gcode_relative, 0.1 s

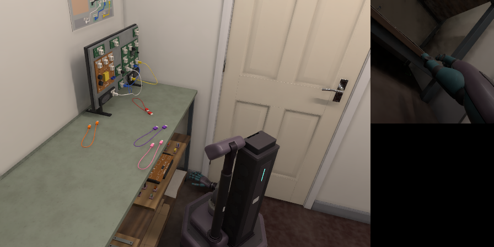R 503 -210 60, 72 28 -64, 57 30 77, 34, tips 68 88 87, 33 132 108, 5 141 115, -21 133 109, -46 112 95. Base. Camera -660 955 1667, 64 -55 -53, -62 -78 7

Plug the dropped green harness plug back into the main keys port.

G91 G1 X0.0 Y0.0 Z0.0 A0.0 B0.0 C0.0 S34.3
M100 (middle) 0.0 2.8 -2.7
